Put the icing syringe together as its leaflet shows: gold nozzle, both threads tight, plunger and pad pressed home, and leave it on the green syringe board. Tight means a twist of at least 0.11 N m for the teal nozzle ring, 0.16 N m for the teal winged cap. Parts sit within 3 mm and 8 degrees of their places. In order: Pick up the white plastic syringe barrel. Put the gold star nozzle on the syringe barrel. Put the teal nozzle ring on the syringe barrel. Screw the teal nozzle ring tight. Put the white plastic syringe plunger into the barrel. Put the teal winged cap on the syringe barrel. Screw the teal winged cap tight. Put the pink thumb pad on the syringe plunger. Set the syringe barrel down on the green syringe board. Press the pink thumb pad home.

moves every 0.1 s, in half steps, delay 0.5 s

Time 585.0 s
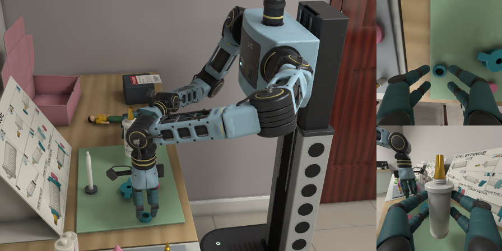C530 R467680559458500409409499542036t519475630i519527631m481526631r481474631e528692675 L481699497500600500478500598034t519525631i519475631m481475631r481524631e553622486

hold
hold
Rt500528489m500455473
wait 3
Le491484505
Le485468510
L501496504e482454515
Le480452517
L502496502e482458517
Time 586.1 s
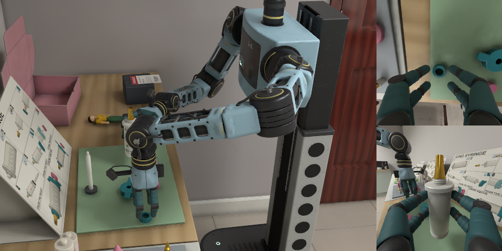C530 R467680559458500409409499542036t519475630i519526631m481526631r481474631e528692675 L480699497500600500478500598034t519525631i519475631m481475631r481524631e553622486

hold
hold
hold
hold
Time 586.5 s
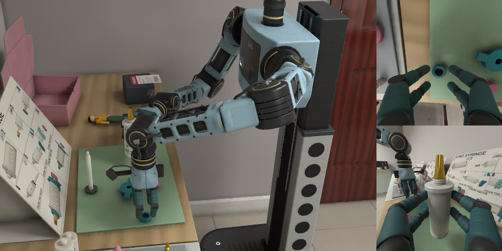C530 R467680559458500409409499542036t519475630i519526631m481526631r481474631e528692675 L480699497500600500478500598034t519525631i519475631m481475631r481524631e552618487

L502500502t500498500m500501500r500499500
L502506502t500497499i500502499m500503499r500497499
L504514501500500498500t500494498i500508498m500509498r500492498e494514499
L504524501t500498500i500501500m500502500r500498500e493524497
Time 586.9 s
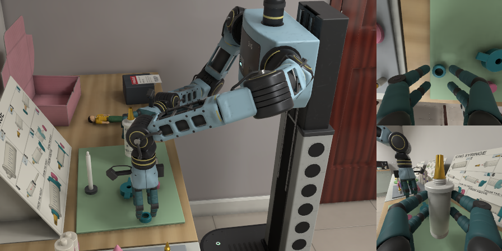C530 R467680559458500409409499542036t519475630i519526631m481526631r481474631e528692675 L480699497500600500478500598034t519525631i519475631m481475631r481524631e550612489

L504532501t500496499i500506499m500506499r500494499e493532495
L502530502t500500501i500500501m500500501r500500501e497530494
L503524504t500501501i500499501m500498501r500502501
Lt500502501
hold
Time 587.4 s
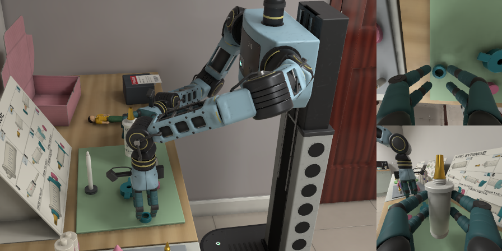C530 R467680559458500409409499542036t519475630i519526631m481526631r481474631e528692675 L481701497501600500478500598025t519520630i519479630m481480630r481520630e550614488

L500500502
hold
hold
hold
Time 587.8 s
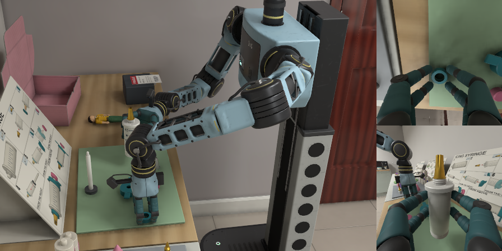C530 R467680559458500409409499542036t519475630i519526631m481526631r481474631e528692675 L481705497501600500478500598025t519521631i519479630m481480631r481520631e549617488

Lt500489500i500511500m500511500r500489500
L502498502500502500500t500496499i500504499m500505499r500495499e502510498
Lt500492497i500512496m500513496r500488496e504510497
L502496502t500488495i500518492m500519492r500481492
L501472504t500487495i500519492m500519492r500481492e509510495
L499446510500498500500i500515494m500514494r500485494e519512491
L495418533500494500500r500488495e513506494
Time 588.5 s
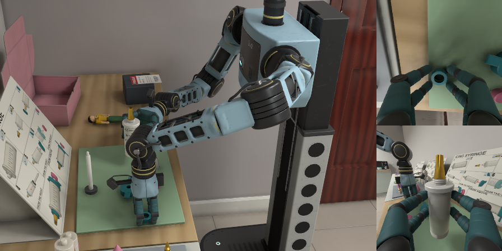C530 R467680559458500409409499542036t519475630i519526631m481526631r481474631e528692675 L480705497501600500478500598018t519517631i519483631m481483631r481517631e549618488

L490402560500488500500m500511495e498488502
L484392585500484500500
L480388600500482500500
L477386606500482500500
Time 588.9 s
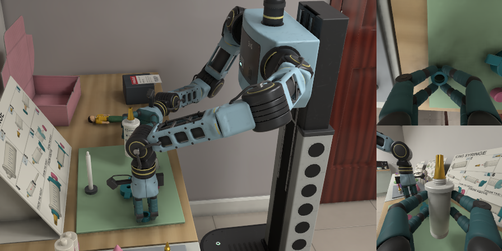C530 R467680559458500409409499542036t519475630i519526631m481526631r481474631e528692675 L480705497501600500479500598007t519512629i519489629m481491628r481509628e550619487

L477384608500482500500
L477384608500482500500e448444544
L477386610502482500500e448440550
L478392614502480500500e446440558
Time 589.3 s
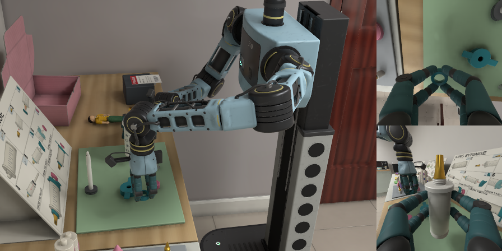C530 R467680559458500409409499542036t519475630i519526631m481526631r481474631e528692675 L479690504500600500474500597007t519511629i519488629m481491629r481509629e552619487

L477402620502480500500e445438568
L474428629500480500500e438446577
L473454635502482500500e437460582
L476484616502486500500e443478571
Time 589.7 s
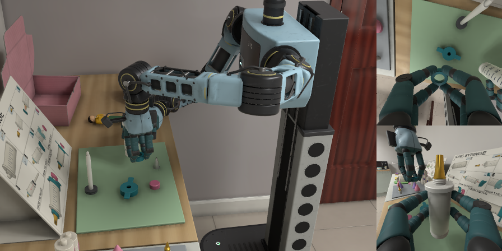C530 R467681559457500409409499543036t519475630i519526631m481526631r481474631e528692675 L475671522500600500464500593007t519511629i519488629m481491629r481509629e545611491

L482502589502490500500
L491508552
hold
hold
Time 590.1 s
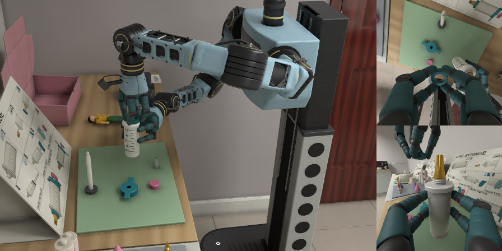C530 R467680559457500409409499543036t519475630i519526631m481526631r481474631e529692675 L470654544500600500452500588007t519511629i519488629m481491629r481509629e533599505

hold
hold
L502498502
hold
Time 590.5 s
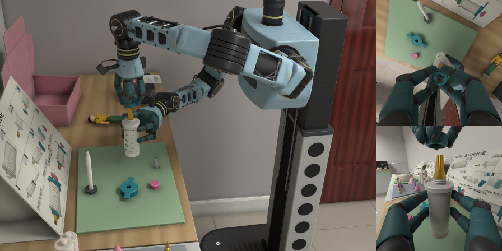C530 R467680560457500409410499543036t519475630i519526631m481526631r481474631e529692675 L466653557501600500448500585007t519511629i519488629m481491629r481509629e528598512

Li501516493m501511496r501488495
hold
hold
hold
hold
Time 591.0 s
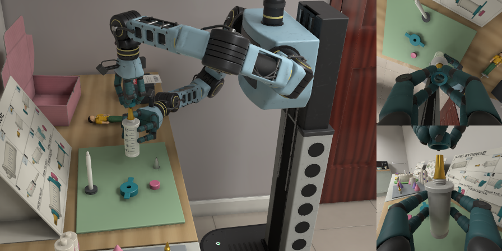C530 R467680559458500409409499542036t519475630i519526631m481526631r481474631e529692675 L466654558500600501447500585007t519511629i519488629m481491629r481509629e528598512

L502500500
hold
hold
hold
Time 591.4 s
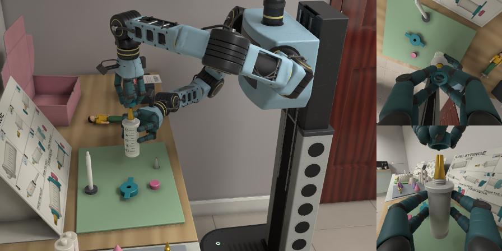C530 R467680559458500409409499542036t519475630i519526631m481526631r481474631e529692675 L466654558500600501447499585007t519511629i519488629m481491629r481509629e528598512

L502502502498498500500
L502508502498496500500i501516492m501511494r501488494
L502518502
L502528502500494500500
L502538502t499491497i501516493m501511495r501488494
L502544502500494500500
L504544501
L504536501i501516492m501511495r501488494
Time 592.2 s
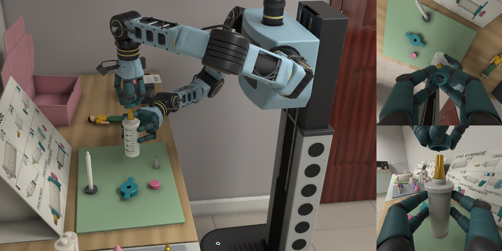C530 R467680559458500409409499542036t519475630i519526631m481526631r481474631e529692675 L466654558500600500447500585007t519511629i519489629m481491629r481509629e528598512

L504526501i501516492m501511495r501488494
L502518502500504502500i501516492m501511495r501488494
L502510502500526502500i501516492m501511495r501488494
L502504502500556500500i501516492m501511495r501488494e498508498
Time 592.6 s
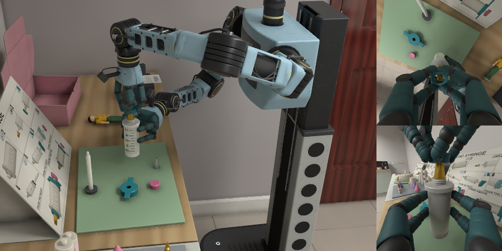C530 R467680559458500409409499542036t519475630i519526631m481526631r481474631e529692675 L466661558501600500444500583007t519511630i519489629m481491629r481509629e527601511

L502502502500592500500i501516492m501511495r501488494
L502502502500620500500i501516492m501511495r501488494
L502502500502636500500i501516493m501511496r501488495e495518495
L502502500502642500500i501516493m502511496r502488495
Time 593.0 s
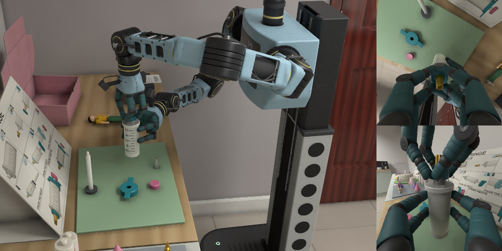C530 R467680559458500409409499542036t519475630i519526631m481526631r481474631e529692675 L467665558500600500444500583007t519512630i519489629m481491629r481509629e526602511

L502500500502642500500i502516493m502511496r502488495
L502502502500644502500i502516492m502510495r502488494e495518495
L502502502500644502500i502516492m502510495r502488494
L504502501500644502500i502516492m502510495r502488494
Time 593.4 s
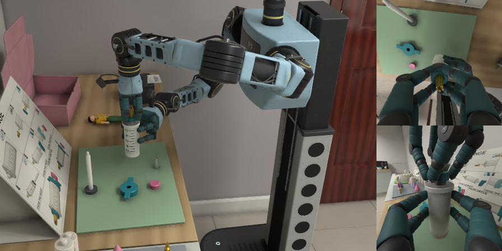C530 R467681560457500410410499543036t519475630i519526631m481526631r481474631e529692675 L466666558500600500493500600006t519511630i519489629m481491629r481509629e526605510

L504502501500644500500i502516492m502510495r502488494e496516499
L502502502500644500500i502516492m502510495r502488495
L502502502500644500500t499491496i502516492m502511495r502488495
L502502502500644500500i502516492m502511495r502488495e494518499
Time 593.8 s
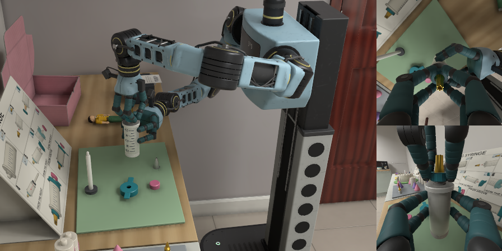C530 R467681559457500410410499543036t519475630i519526631m481526631r481474631e529692675 L466666558500600501568500573007t519511630i519489629m481491629r481510629e525607509

L504502501500644500500i502516492m502510495r502488494
L502502502500644500500i502516492m502510495r502488494e496510501
L504502501500644500500i502516492m502510495r502488494
L502502502500644500500i502516492m502511495r502488495
